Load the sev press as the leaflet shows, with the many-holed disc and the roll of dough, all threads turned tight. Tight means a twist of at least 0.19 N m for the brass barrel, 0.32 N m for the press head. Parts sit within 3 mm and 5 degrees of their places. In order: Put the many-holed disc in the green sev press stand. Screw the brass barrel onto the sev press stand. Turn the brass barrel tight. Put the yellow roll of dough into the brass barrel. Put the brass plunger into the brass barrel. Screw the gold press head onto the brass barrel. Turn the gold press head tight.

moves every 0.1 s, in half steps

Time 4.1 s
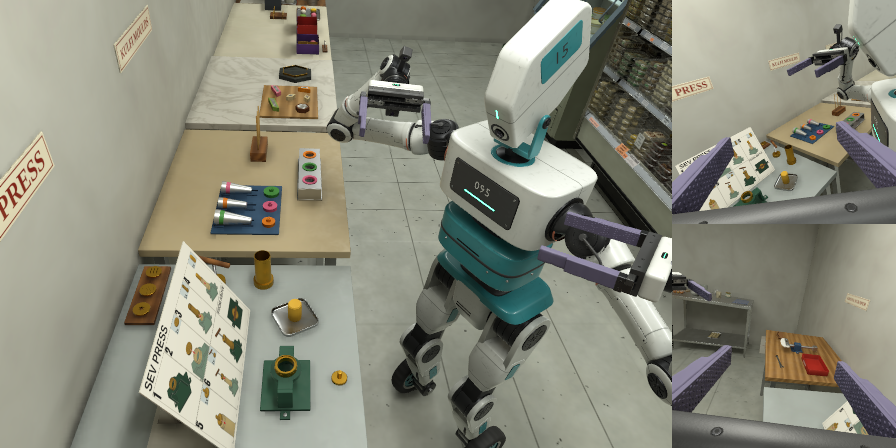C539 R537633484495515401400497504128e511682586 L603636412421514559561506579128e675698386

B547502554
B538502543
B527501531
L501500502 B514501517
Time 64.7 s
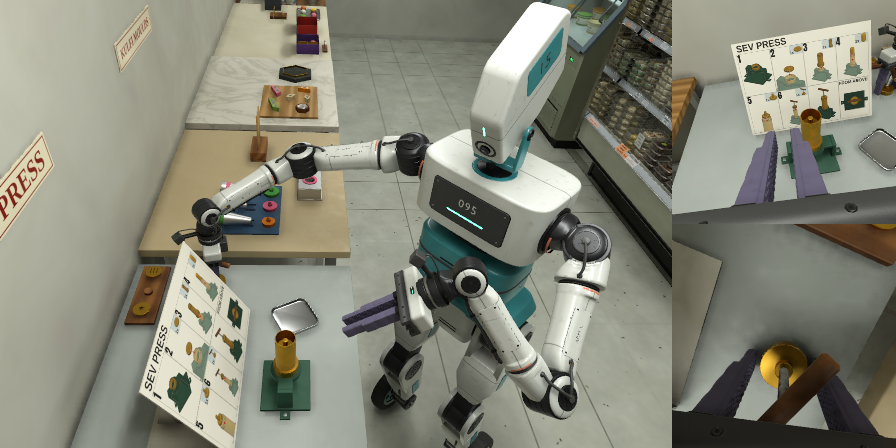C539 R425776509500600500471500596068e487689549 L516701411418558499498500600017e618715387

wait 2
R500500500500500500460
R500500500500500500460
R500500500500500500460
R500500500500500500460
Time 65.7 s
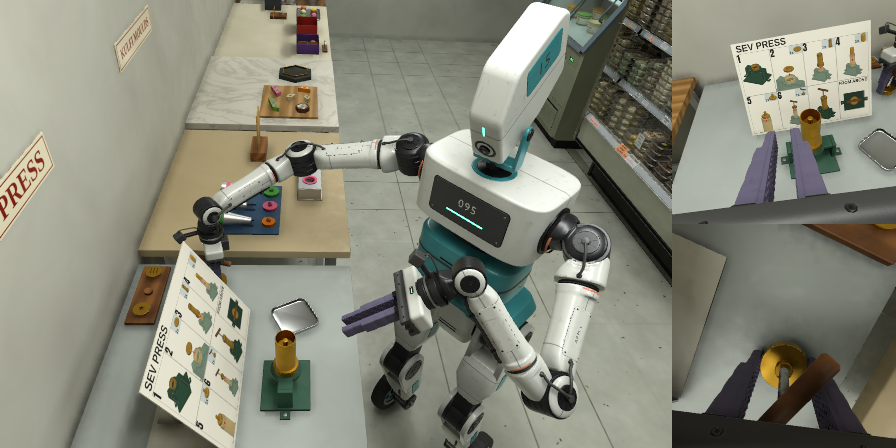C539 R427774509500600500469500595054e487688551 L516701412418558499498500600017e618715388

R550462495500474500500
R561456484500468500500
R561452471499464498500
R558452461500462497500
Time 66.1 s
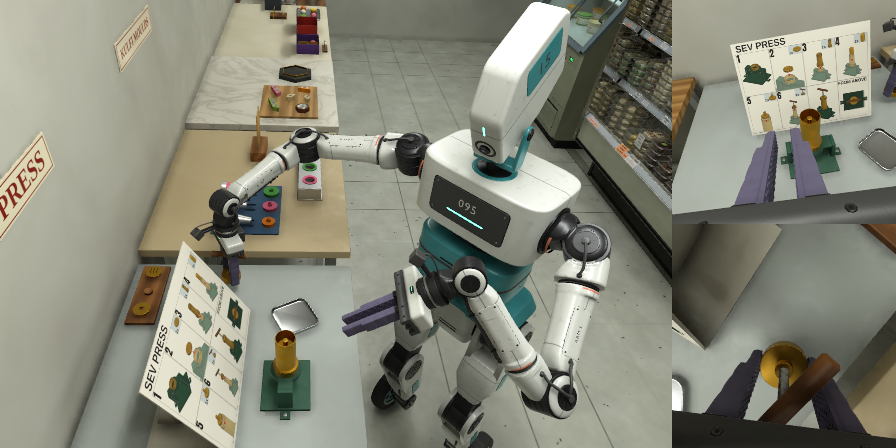C539 R438766507499600500450499587054e489684562 L516701412418558499498500600017e618715388

R555452453500462497500
R550452447500462500500
R546452445500462500500
R544452444500464497500
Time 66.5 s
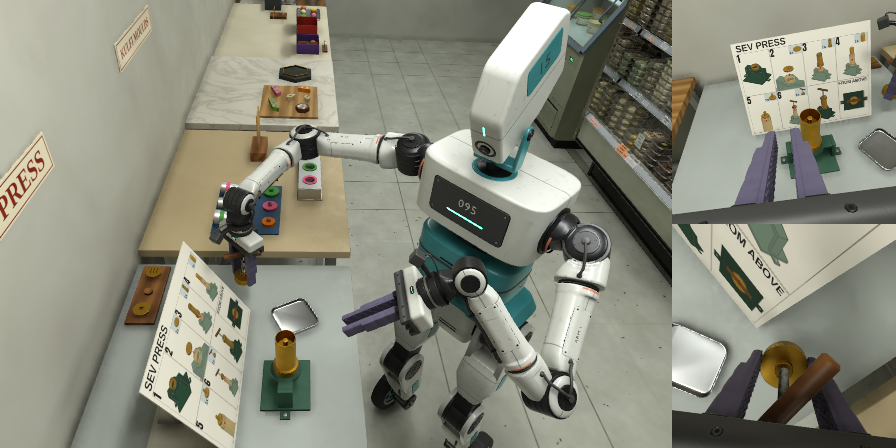C539 R451754495499600500425499566054e488681560 L516701412418558499498500600017e618715388

R542454440500464497500
R539456437500464500500
R539456437500464500500
R538456436499462498500
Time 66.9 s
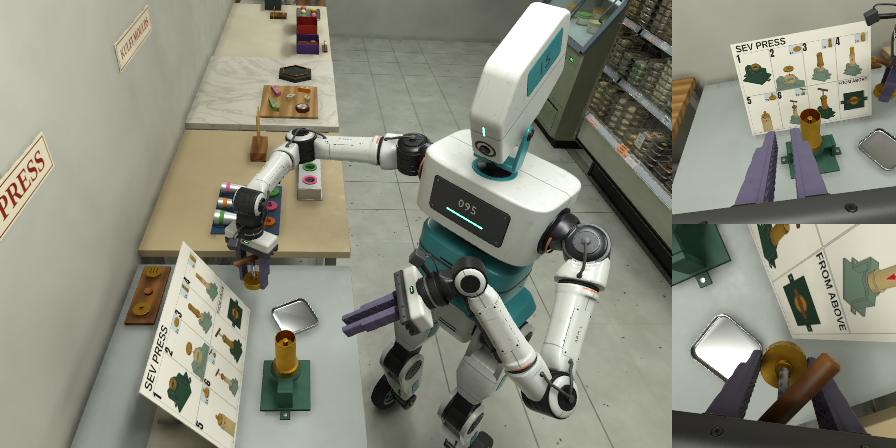C539 R460744482500600500409500542054e486680552 L516701412418558499498500600017e618715388

R535458436499462498500
R534460434500464500500e490484446
R533460432500464500500
R533460432500464500500
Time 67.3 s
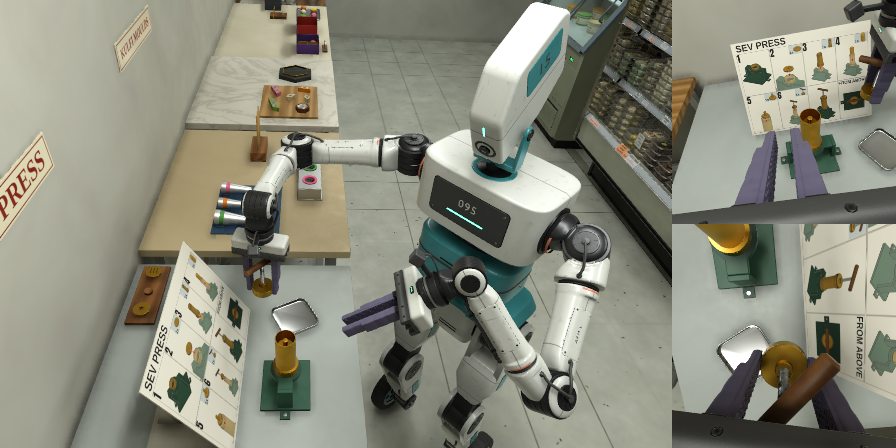C539 R467737469500600500402500518054e484677540 L516701412418558499498500600017e618715388

R532462431500464500500
R532464431500464500500 L500500500
R530464429498462501500
R531466426498462501500
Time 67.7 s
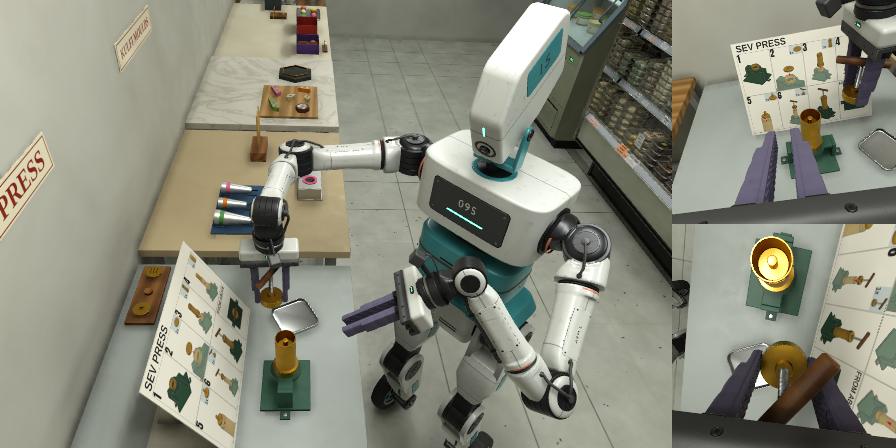C539 R475727451500600500401500486054e484674525 L516701412418558499498500600017e618715388

R531470426500464500500
R529474425500464500500
R528480426498464501500
R524492432498468501500
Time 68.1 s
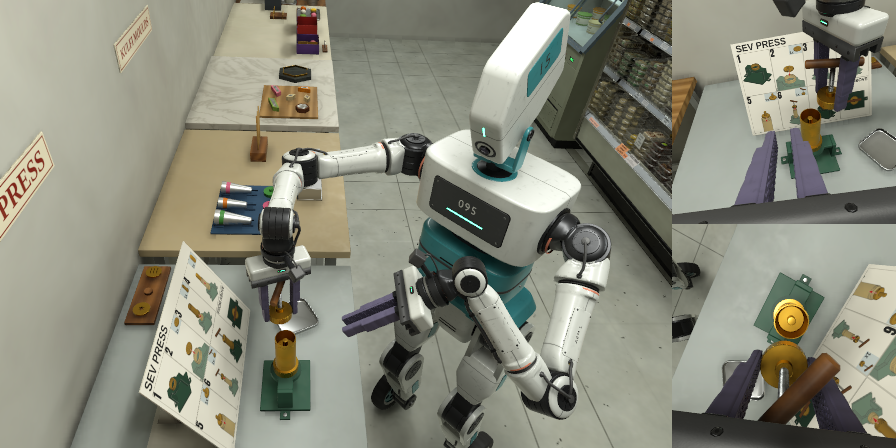C539 R481722435500600500409500458054e488670508 L516701412418558499498500600017e618715388

R520504442497472500500
R513516462499478498500
R505522481500484500500
R502516493
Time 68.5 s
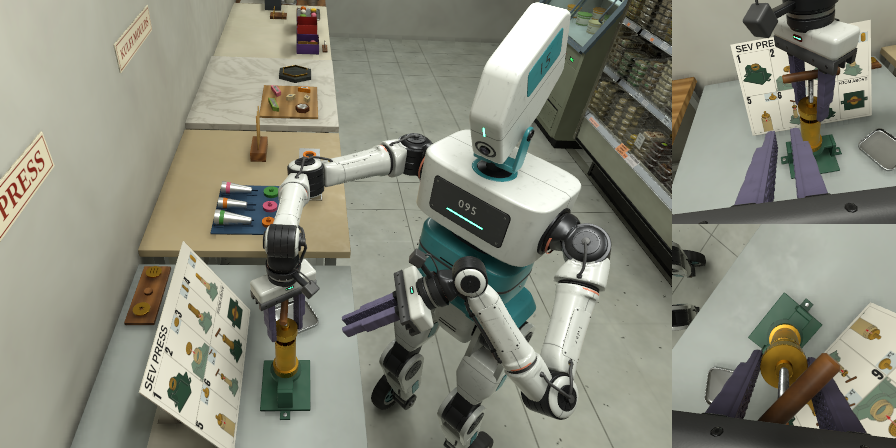C539 R485725426500600500418500443054e492671499 L516701412418558499498500600017e618715388

hold
hold
hold
R500506500
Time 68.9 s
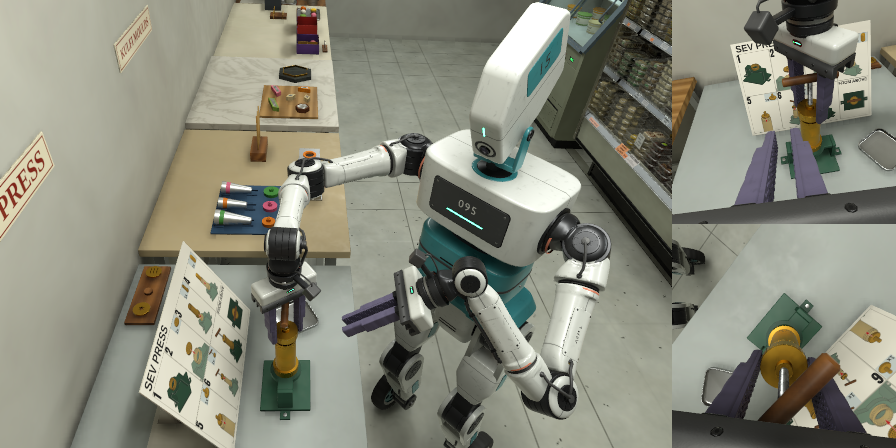C539 R485726426500600500418500443054e492671499 L516701412418558499498500600017e618715388

R500512500500498500500
R498514501
R500512500
R500510500
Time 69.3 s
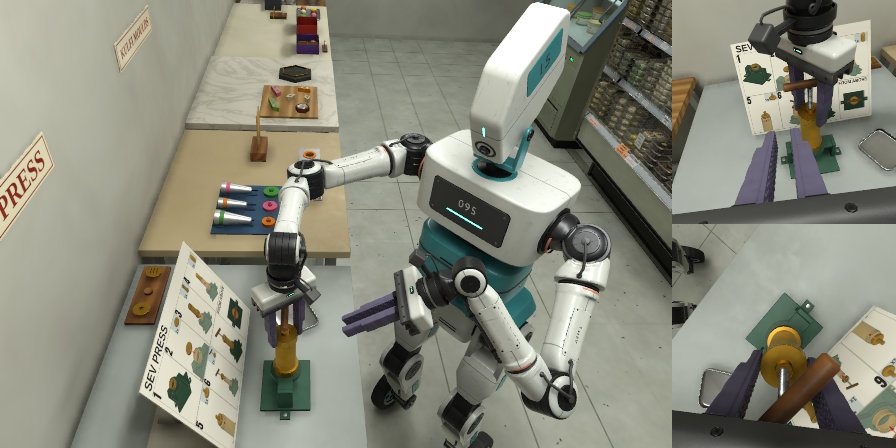C539 R485729426500600500419500442054e491673500 L516701412418558499498500600017e618715388

R500510500
R500508500
R500508500
hold
hold
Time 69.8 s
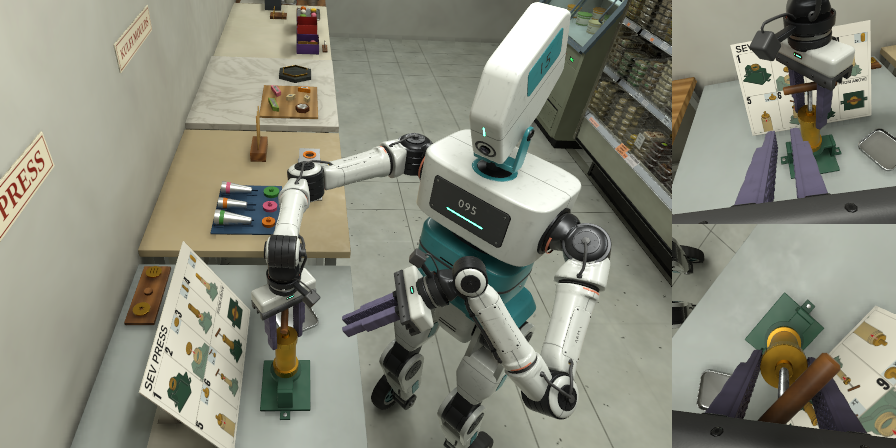C539 R485731426500600500419500442054e492674500 L516701412418558499498500600017e618715388

hold
R500504500500544500500
R500504500500588500500
R500504500500602500500
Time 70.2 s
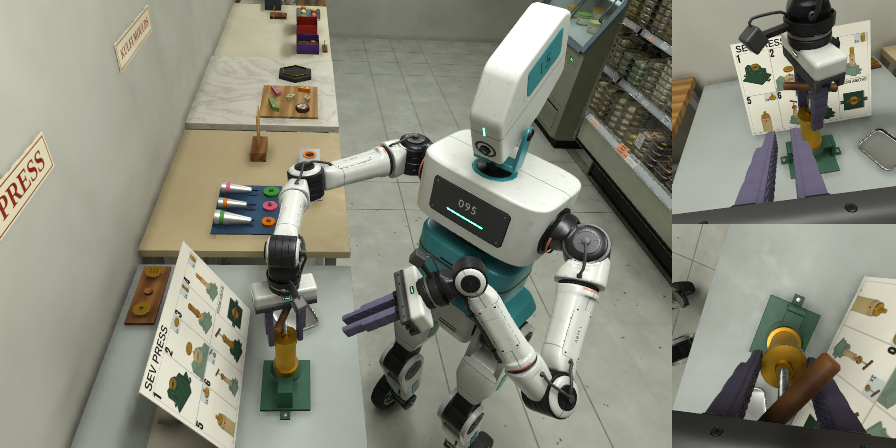C539 R485731426500600500402500480054e492674500 L516701412418558499498500600017e618715388

R500504500500604500500
R500504500500606500500
R500504500500606500500
R500504500500604500500
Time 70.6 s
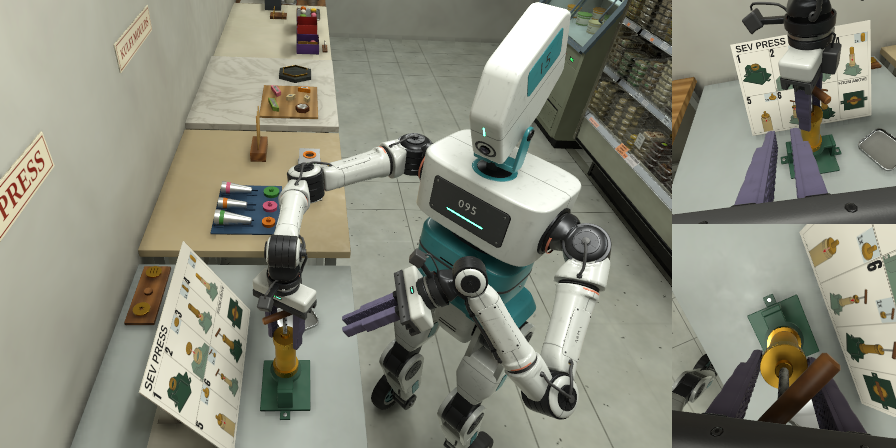C539 R484731426500600500412500548054e492675500 L516701412418558499498500600017e618715388

R500504500500604500500
R500504500500604500500
R500504500500604500500
R500504500500606500500
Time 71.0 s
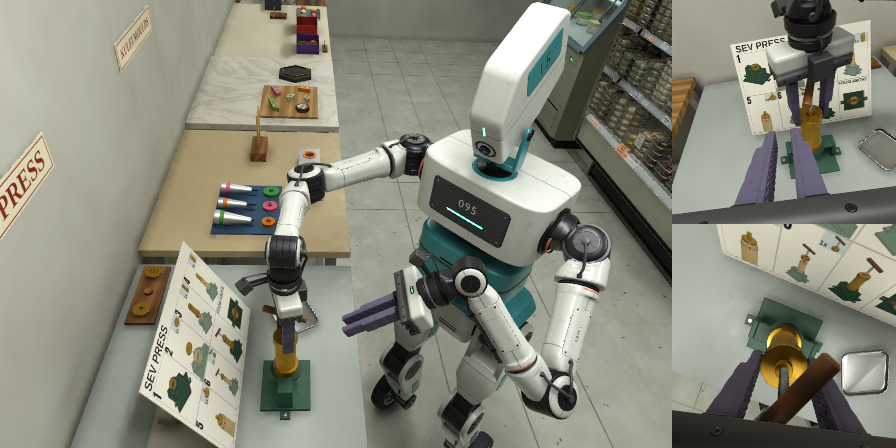C539 R484731426500600500482500598054e492675500 L516701412418558499498500600017e618715388

R500504500500606500500
R500504500500604500500
R498504501500604500500
R498504501500604500500
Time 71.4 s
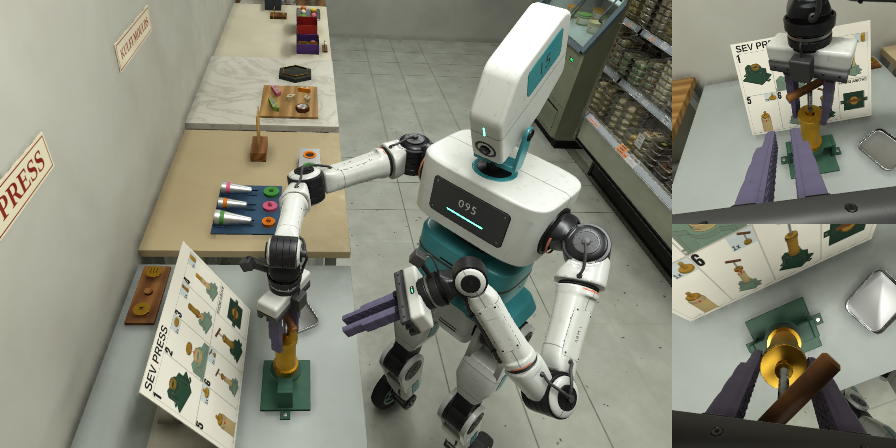C539 R484731426500600500557500582054e492676499 L516701412418558499498500600017e618715388

R498504501500606500500
R498504501500606500500
R498504501500596500500
R498504501500560500500
